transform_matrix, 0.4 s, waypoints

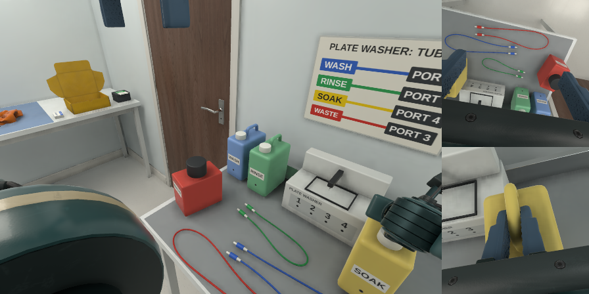R 611 22 235, 81 2 -59, 2 -100 0, 14. L 210 286 616, 0 0 -100, 0 100 0, 110. Base. Head 45 30. Camera 97 64 607, 61 61 -50, 71 -71 0
right matrix: 0.586 0.020 0.810 0.611 0.012 -1.000 0.016 0.022 0.811 0.000 -0.586 0.235; gripper: 0.014
left matrix: -1.000 0.001 -0.003 0.210 0.001 1.000 -0.004 0.286 0.003 -0.004 -1.000 0.616; gripper: 0.110
base: 0.000 0.000 0.000
head: 0.784 0.522

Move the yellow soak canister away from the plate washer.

right matrix: 0.575 0.020 0.818 0.617 0.009 -1.000 0.018 -0.041 0.818 -0.002 -0.576 0.245; gripper: 0.001
left matrix: -1.000 0.001 0.000 0.206 0.001 1.000 -0.003 0.286 0.000 -0.003 -1.000 0.616
head: 0.778 0.526
